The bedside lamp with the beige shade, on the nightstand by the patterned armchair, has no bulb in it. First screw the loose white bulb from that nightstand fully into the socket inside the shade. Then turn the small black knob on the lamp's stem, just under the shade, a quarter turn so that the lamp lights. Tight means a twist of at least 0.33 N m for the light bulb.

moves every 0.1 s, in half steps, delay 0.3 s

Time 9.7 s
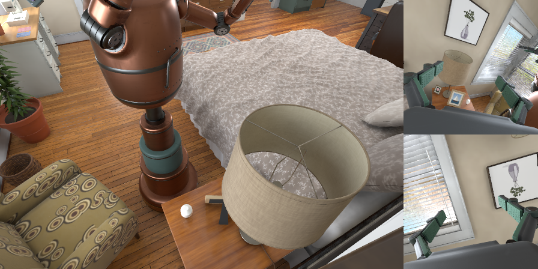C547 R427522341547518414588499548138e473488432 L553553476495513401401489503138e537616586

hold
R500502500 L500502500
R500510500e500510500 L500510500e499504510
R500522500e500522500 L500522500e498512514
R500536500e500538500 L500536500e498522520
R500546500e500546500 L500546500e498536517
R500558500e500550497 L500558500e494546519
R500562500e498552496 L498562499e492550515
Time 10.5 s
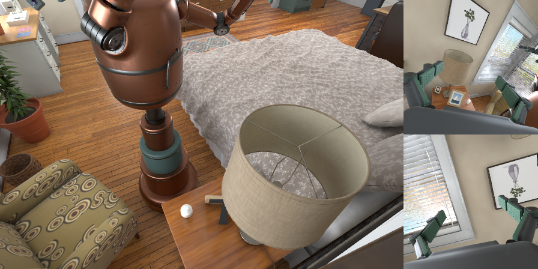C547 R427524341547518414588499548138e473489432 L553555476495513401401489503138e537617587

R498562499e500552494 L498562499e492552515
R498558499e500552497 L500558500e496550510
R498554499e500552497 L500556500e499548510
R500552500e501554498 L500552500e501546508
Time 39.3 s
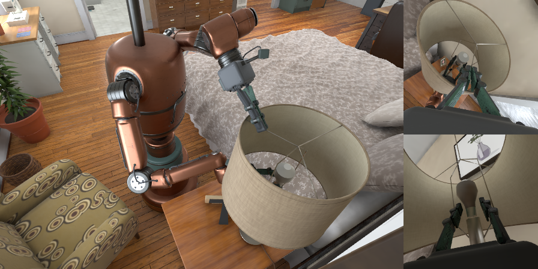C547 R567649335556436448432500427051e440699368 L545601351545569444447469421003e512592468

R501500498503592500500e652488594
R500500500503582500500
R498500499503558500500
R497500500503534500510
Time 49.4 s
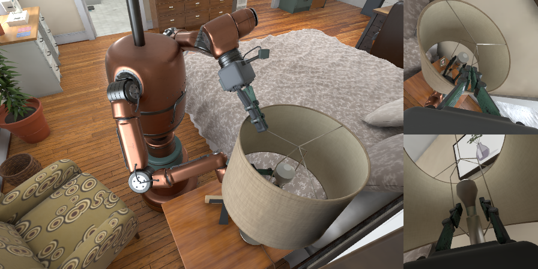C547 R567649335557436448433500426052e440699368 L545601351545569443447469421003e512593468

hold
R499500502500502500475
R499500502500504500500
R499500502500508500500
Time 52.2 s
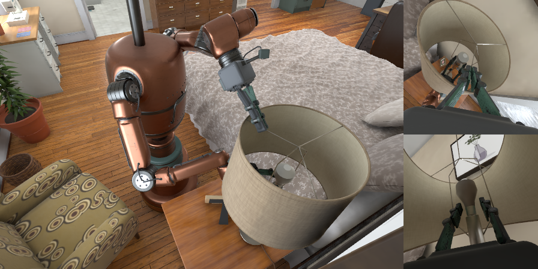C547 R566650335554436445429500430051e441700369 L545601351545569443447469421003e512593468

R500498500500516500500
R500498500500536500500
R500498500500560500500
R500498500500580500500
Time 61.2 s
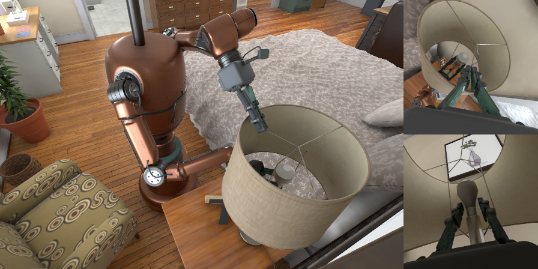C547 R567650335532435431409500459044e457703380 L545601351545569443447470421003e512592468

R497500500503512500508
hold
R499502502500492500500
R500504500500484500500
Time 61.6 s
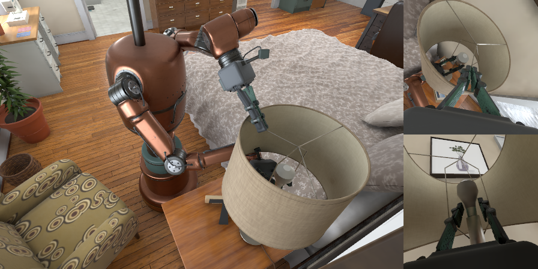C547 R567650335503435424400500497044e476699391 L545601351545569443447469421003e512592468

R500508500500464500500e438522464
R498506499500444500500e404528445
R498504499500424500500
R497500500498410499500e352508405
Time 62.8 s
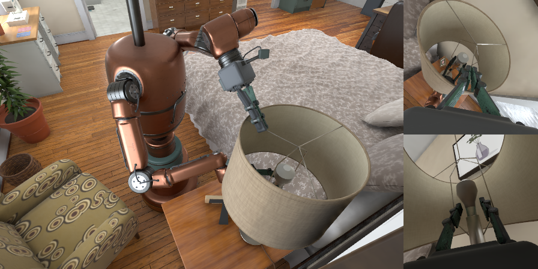C547 R567650335557436448433500426052e440699368 L545601351545569443447469421003e512593468

R500498500498536499500
R500498500498560499500e585526564
R500498500500582500500
R502498501500592500500
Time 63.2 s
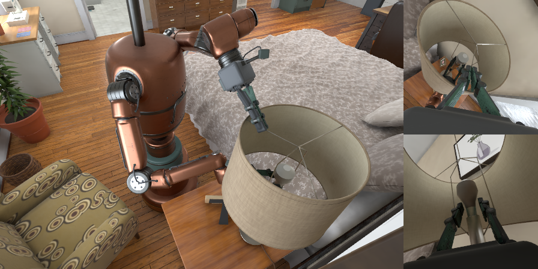C547 R567650335557436448432500426044e440699368 L545601351545569443447469421003e512592468

R502498501502590501500
R502498501502580501500e637470575
R500498500502558501500
R499498502502534501510
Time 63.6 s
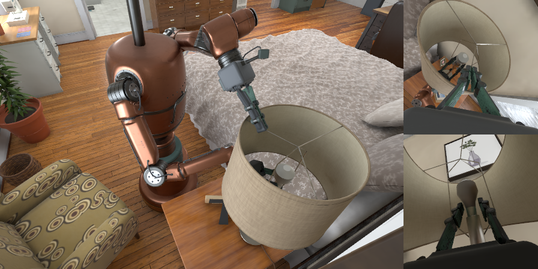C547 R567650335526435429406500465043e463703385 L545601351545569443447469421003e512592468

R497498500502512501508
R497500500
R500502500503492500500
R502506501500484500500
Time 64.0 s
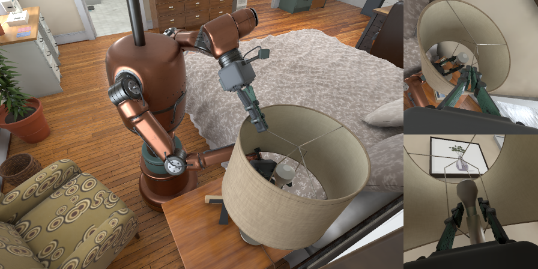C547 R567650335502435424400500497044e476698391 L545601351545569443447469421003e512592468

R500506500500466500500
R498508499500444500500
R497504497500422500500e366526422
R497500500498410499500
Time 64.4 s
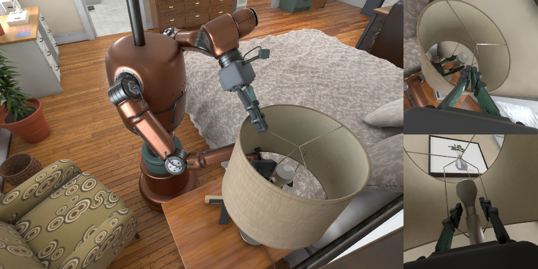C547 R567650335504436423400500495052e475699391 L545601351545569443447469421003e512592468

R497494503497408500500
R499492504499416502465
R499492504499436502500
R500492503499460502500e444470448
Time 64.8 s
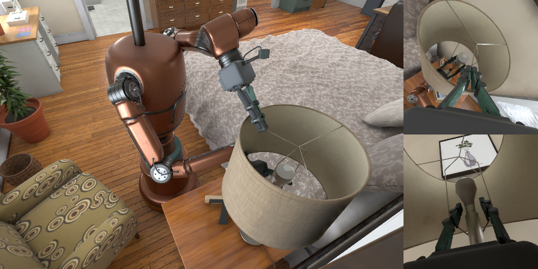C547 R567651334536436432412501452052e451703377 L545601351545569443447469421003e512593468

hold
hold
R499494502498498499500
hold
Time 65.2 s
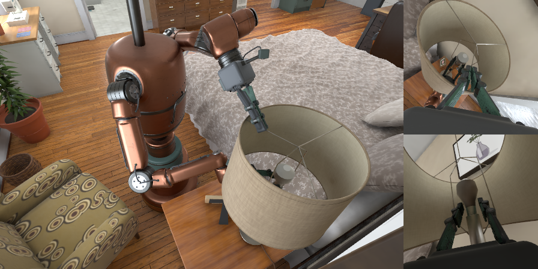C547 R567650335558436449434500425043e439698367 L545601351545569443447469421003e512592468

hold
hold
R499494502500508500500
R499494502500514500500
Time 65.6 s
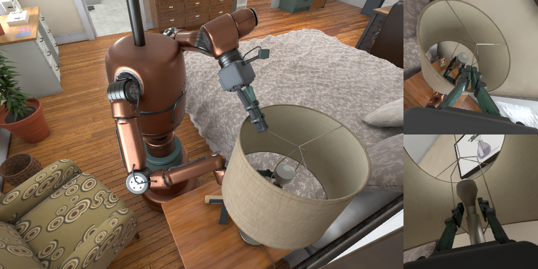C547 R567650335558436450435500424042e438698366 L545601351545569443447469421003e512592468

R499494502500520500500
R499496502498522499500
R499494502498524499500
R499494502498524499500
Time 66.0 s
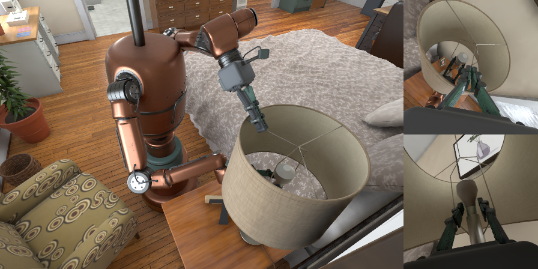C547 R567650335556436446431500428042e440699368 L545601351545569443447469421003e512592468

R499494502498522499500
R499494502498522499500
R499494502498522499500
R499494502498524499500
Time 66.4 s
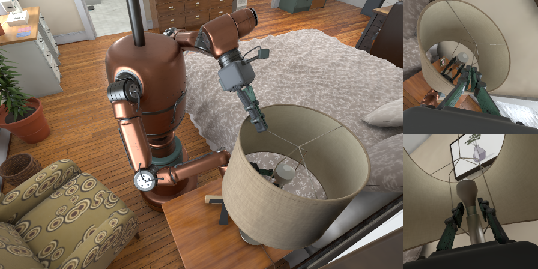C547 R567650335549436440423500437042e445701372 L545601351545569443447469421003e512592468

R499494502500524500500
R499494502500524500500
R499494502500524500500e537498519
R499494502498524499500
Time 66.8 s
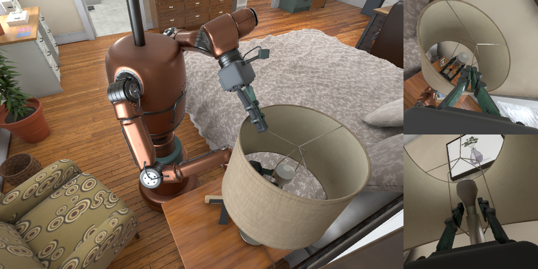C547 R567650335541436435415500447042e450703376 L545601351545569443447469421003e512592468

R499494502497524500500
R499494502497524500500
R499494502500520500500
R499494502500516500500
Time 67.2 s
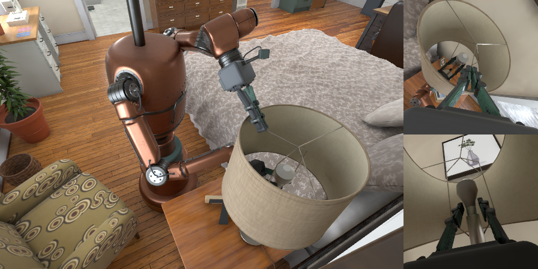C547 R567650335532436430409500458042e456703380 L545601351545569443447469421003e512592468

R499494502500512500500
R499494502497510500500
R499494502497510500500
R499494502497512500500
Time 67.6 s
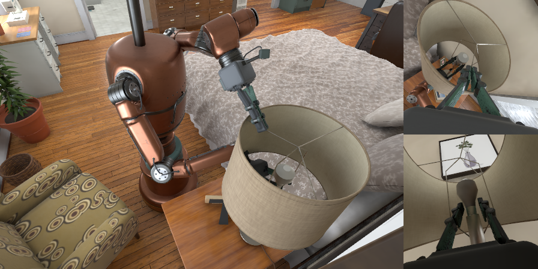C547 R567650335526436427406500466042e460703383 L545601351544569443446469421003e512592468

R499494502500512500500
R499494502500512500500
R499494502500512500500
hold
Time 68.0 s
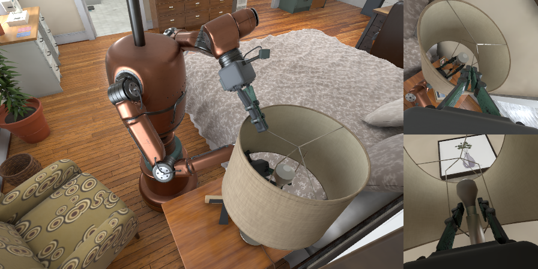C547 R567650335523436427405500470042e462703384 L545601351544569443446469421003e512592468

R499494502497512500500
R499494502497512500500
R499494502497512500500
R499494502500512500500
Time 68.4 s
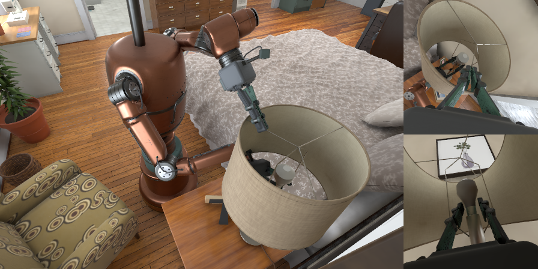C547 R567650335520436425403500474042e465702385 L545601351544569443446469421003e513592468

R497494503500510500500
R497494503500512500500
hold
R499494502497512500500
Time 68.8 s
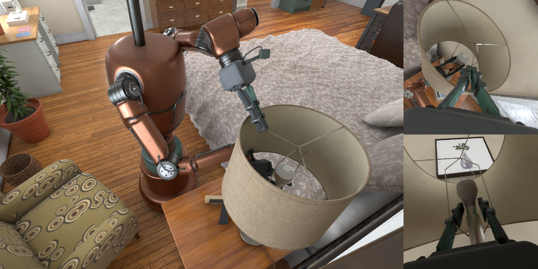C547 R567650335516436425402500479042e467702387 L545601351544569443446469421003e513593468

R499494502497516500500
R499494502499522502500
R499494502500522500500
R499494502500518500500
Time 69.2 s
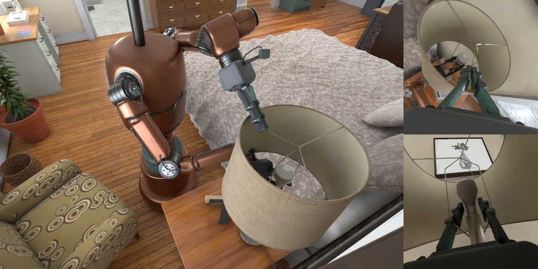C547 R567650335513436424402500482042e468702388 L545601351544569443446469421003e513593468

R499494502500514500500
R499498502500500500500 L499498502500500500500
hold
hold
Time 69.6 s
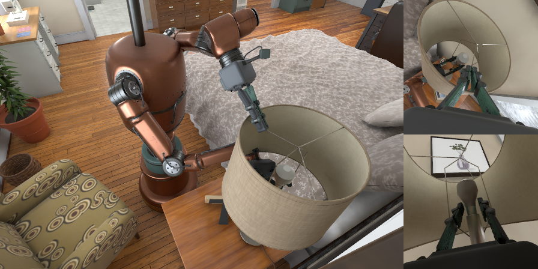C547 R567650335507436423400500491042e473700390 L545601351544569443446469421003e513593468

R497498500
L497498503
hold
R497498500500502500500
R497498500500506500500
R497498500500510500500
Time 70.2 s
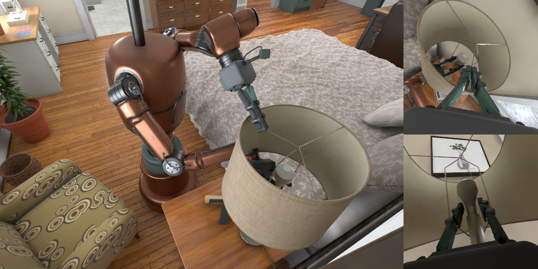C547 R567650335507436423400500490042e473700390 L545601351544569443446469422003e513593468

R499498502500514500500
R499498502500514500500
R500498503500514500500
hold
hold
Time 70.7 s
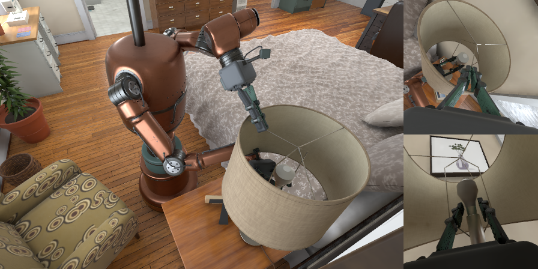C547 R567650335505436423400500493042e475699391 L545601352543569442445469422003e513593468

hold
R499498502500502500510
R498500506498496499500
R494510516498494496500
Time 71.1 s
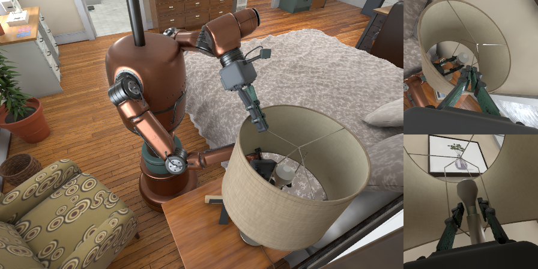C547 R567650335503437423400500496042e476699392 L545601352543569442445470422003e513593468

R491526532499490492500
R488544550502488483500
R487556566503486476500
R486564573504484471500e497520540
